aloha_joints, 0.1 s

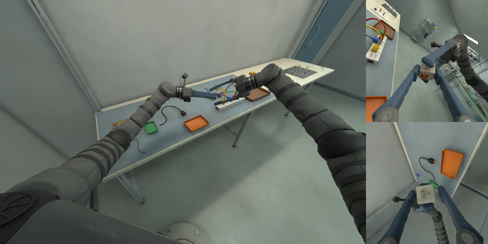R joints 79 21 -64 55 -88 83 -151, 700 0 235, 5 83 -55, -42 -48 -77, 64. L joints 52 22 -33 72 -89 68 -44, 696 17 236, 25 -96 -12, -76 -28 59, 39. Camera 100 21 589, 70 19 -69, 26 -97 0
[0.907, 0.384, -0.584, 1.254, -1.553, 1.184, -0.768, 0.31, 1.371, 0.363, -1.109, 0.967, -1.541, 1.453, -2.636, 0.51]

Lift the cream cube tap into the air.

[0.907, 0.384, -0.584, 1.255, -1.553, 1.183, -0.768, 0.22, 1.371, 0.362, -1.109, 0.966, -1.541, 1.454, -2.637, 0.22]
